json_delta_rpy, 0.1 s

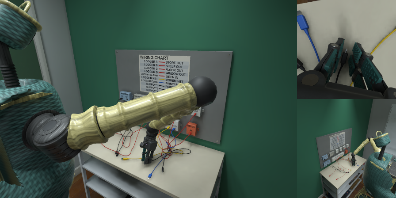R 551 -242 34, -20 11 -97, 46 89 0, 22. Camera -180 -747 766, 79 52 -34, 54 -84 -2

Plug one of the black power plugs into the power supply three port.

{"arm": {"position": {"x": 6.6, "y": -3.3, "z": -1.0}, "rotation": {"roll": -0.5, "pitch": -1.1, "yaw": 0.3}}}
